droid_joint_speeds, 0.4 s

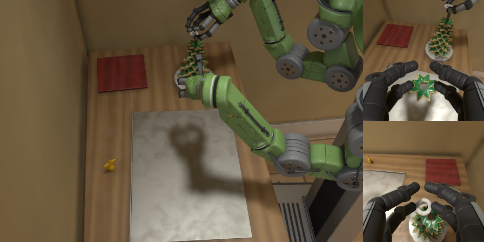R joints 34 -32 96 85 82 -132 116, 493 -313 1127, 76 13 -64, 17 -98 1, 6, tips 18 -13 145, 18 9 145, -18 20 147, -18 -20 146. L joints -11 -5 87 58 96 -135 103, 500 -64 1122, 19 -74 -64, -97 -25 0, 16, tips 18 17 145, 18 -16 145, -18 -24 146, -18 25 146. Torso joints 643. Base. Camera 561 802 2013, -2 -63 -78, -100 2 1

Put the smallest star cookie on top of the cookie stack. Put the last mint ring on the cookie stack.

[0.16, 0.00, -0.01, -0.01, 0.20, -0.05, -0.07, 0.95, 0.000, 0.000, 0.000, 0.000, 0.000, 0.000, 0.000, 0.000, 0.000, 0.000, 0.000, 0.000, -0.03, 0.11, -0.03, 0.00, 0.07, -0.09, 0.12, 0.87, 0.000, 0.000, 0.000, 0.000, 0.000, 0.000, 0.000, 0.000, 0.000, 0.000, 0.000, 0.000, 0.002, 0.000, 0.000, 0.000]
